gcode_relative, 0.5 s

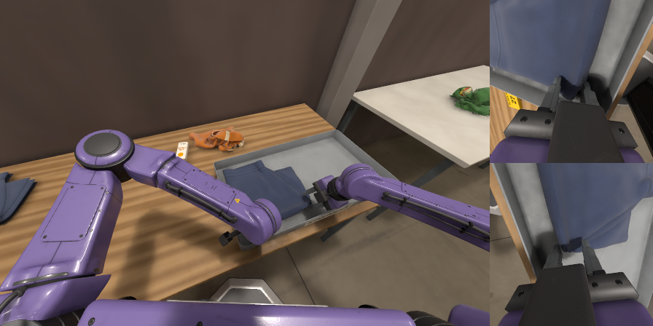R 427 -231 48, 27 26 -93, 85 40 36, 41. L 339 -15 46, 35 5 -93, -87 -34 -35, 40. Base. Camera 128 2 585, 66 2 -75, 3 -100 0

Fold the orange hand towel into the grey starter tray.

T1 G91 G1 X2.3 Y0.2 Z48.8 A-2.5 B5.5 C-0.2 S44.5
T2 G91 G1 X2.1 Y0.4 Z49.3 A-2.5 B5.6 C0.1 S45.2
